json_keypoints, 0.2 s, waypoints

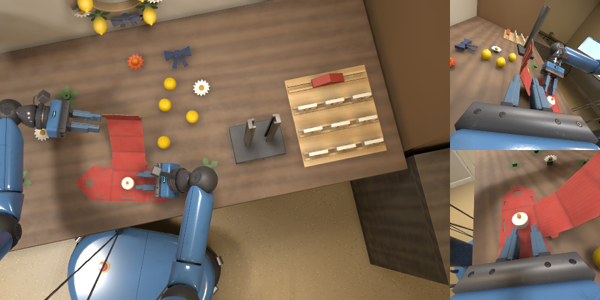R 399 -35 20, -9 82 -56, 99 12 1, 26. L 530 102 117, 8 -97 -24, -96 -14 26, 24. Base. Camera 313 -299 1410, 15 3 -99, 16 -99 -1
{"right": {"points": [409.6, -134.0, 87.0, 375.8, -37.7, 19.7, 421.3, -32.5, 20.0]}, "left": {"points": [520.8, 218.4, 145.3, 509.6, 99.0, 122.7, 551.2, 105.2, 111.4]}, "base": [0.0, 0.0, 0.000]}

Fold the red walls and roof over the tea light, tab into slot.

{"right": {"points": [408.2, -132.3, 81.9, 374.2, -37.3, 13.1, 419.7, -32.0, 13.1]}, "left": {"points": [519.1, 218.6, 115.0, 507.4, 97.2, 114.6, 541.1, 101.8, 87.4]}, "base": [-0.2, -0.1, 0.000]}
